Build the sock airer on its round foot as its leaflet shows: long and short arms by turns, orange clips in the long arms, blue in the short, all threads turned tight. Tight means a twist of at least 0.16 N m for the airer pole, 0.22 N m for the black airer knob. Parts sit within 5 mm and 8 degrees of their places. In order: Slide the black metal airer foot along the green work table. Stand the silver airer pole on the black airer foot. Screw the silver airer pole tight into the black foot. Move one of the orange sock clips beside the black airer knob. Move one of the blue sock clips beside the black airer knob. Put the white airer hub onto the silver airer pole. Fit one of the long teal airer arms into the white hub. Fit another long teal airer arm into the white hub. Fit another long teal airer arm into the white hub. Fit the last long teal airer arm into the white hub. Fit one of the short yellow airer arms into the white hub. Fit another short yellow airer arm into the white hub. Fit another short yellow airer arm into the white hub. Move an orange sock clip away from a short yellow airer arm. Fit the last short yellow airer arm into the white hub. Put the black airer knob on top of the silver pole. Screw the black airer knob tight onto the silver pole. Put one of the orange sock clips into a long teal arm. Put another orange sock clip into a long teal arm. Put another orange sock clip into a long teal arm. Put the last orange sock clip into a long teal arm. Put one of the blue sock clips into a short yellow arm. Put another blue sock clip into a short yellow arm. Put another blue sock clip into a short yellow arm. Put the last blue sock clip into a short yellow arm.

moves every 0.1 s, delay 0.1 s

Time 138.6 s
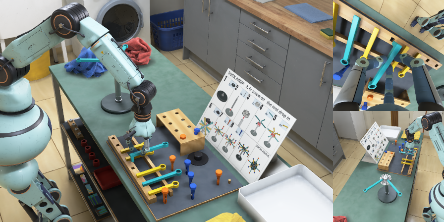C534 R479764573494600497455500589020t500488645i517513647m482513647e421646602

R496471534500506500500i498491497m504490496
R495472545500508500500
R495472551501508500500
R494473552501508500500
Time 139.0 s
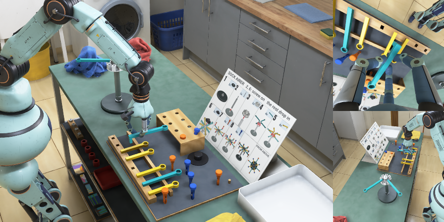C534 R478751587495600497462501593020t500487646i516512647m483511646e414637611

R494472552500508500500
R494473552500508500500
R494473552501508500500
R494473552501508500500
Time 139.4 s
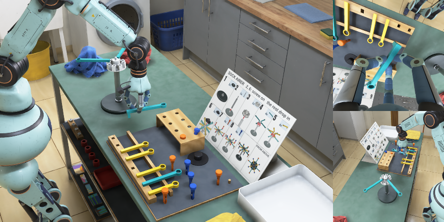C534 R475739610496600497474502596020t500487646i516511647m483511646e406628622

R494473552501508500500
R494472553501509500500
R494473552501509500500
R494475553501508500500
